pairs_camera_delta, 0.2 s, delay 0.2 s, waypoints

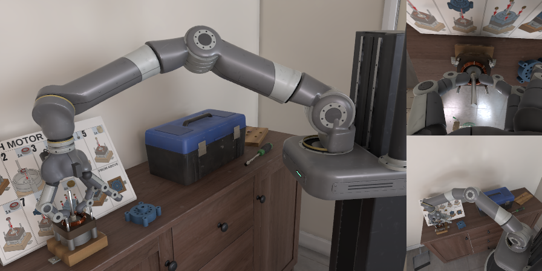R -331 200 889, 3 95 31, 65 -26 72, 18, tips 0 -21 158, 30 122 159, 0 20 160, -30 118 163. Base. Camera 555, -3 -95 -31

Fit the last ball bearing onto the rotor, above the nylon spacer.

position x=-2 y=-61 z=-20 grip=+1 thumb thumb_x=+0 thumb_y=+1 thumb_z=+0 index index_x=+0 index_y=+2 index_z=-2 middle middle_x=+0 middle_y=+0 middle_z=+0 ring ring_x=+0 ring_y=+6 ring_z=-5 | base forward=+0 left=+0 turn_left=+0.0
